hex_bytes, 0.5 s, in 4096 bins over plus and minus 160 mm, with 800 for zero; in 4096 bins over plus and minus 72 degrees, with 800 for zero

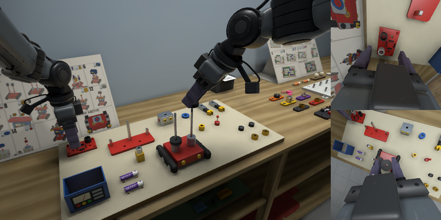R 60 224 477, -49 83 27, 55 5 83, 33. L -306 361 517, 0 100 0, 45 0 -89, 78. Base. Camera 430, -2 47 88, 100 4 0

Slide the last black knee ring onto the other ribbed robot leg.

7C081086F800800800BE88008008008008008002B9800800800
